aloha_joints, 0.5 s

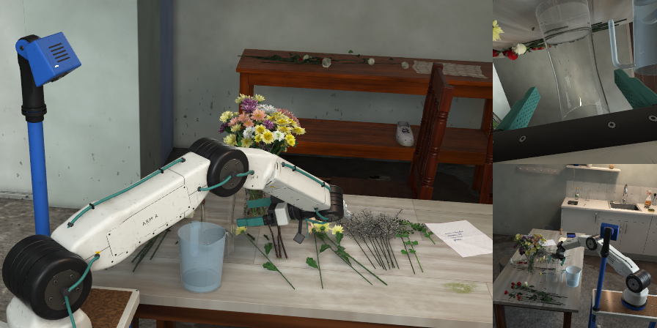R joints -48 68 55 57 109 47, 561 589 130, -96 13 -26, -14 -99 0, 110. Camera 707 -1250 1000, -8 93 -37, 99 10 3
[-0.830, 1.184, 0.954, 0.998, 1.901, 0.823, 1.00]

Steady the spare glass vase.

[-0.881, 1.133, 1.094, 1.012, 1.816, 0.766, 1.00]
